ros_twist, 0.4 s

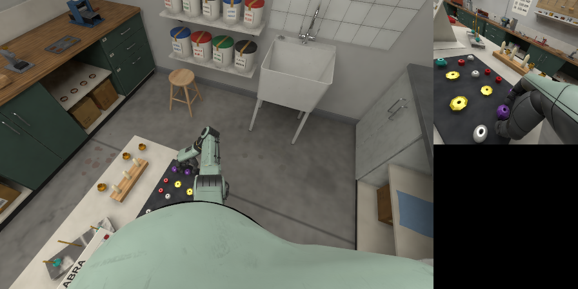R 587 -25 24, -24 10 -97, 38 93 0, 27, tips 19 24 149, 20 88 150, 8 52 90, -13 49 79. Base. Camera 98 -24 953, 53 -18 -83, -32 -95 0

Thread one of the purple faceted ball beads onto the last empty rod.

twist: {linear: {x: 0.000, y: 0.000, z: -0.006}, angular: {x: 0.00, y: 0.00, z: 0.00}}
gripper: {position: 0.023}
thumb: {thumb_x: 0.001, thumb_y: 0.011, thumb_z: 0.000}
index: {index_x: 0.002, index_y: -0.007, index_z: 0.000}
middle: {middle_x: 0.000, middle_y: 0.000, middle_z: 0.000}
ring: {ring_x: 0.000, ring_y: 0.000, ring_z: 0.000}
cmd_vel: {linear: {x: 0.000, y: 0.000}, angular: {z: 0.000}}
